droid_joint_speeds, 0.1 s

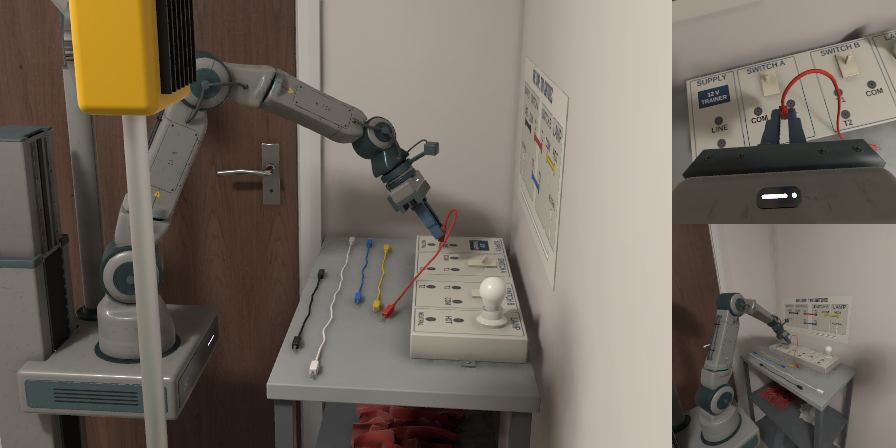R joints -16 17 4 100 -33 35 53, 640 141 979, 59 -10 -80, -17 -99 0, 11. Torso joints 381. Base. Camera 595 -1491 1482, -9 95 -29, 100 10 0

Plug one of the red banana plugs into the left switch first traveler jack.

[0.01, 0.05, -0.24, 0.27, -0.47, -0.84, 0.11, 1.00, 0.000, 0.000, 0.000, 0.00]
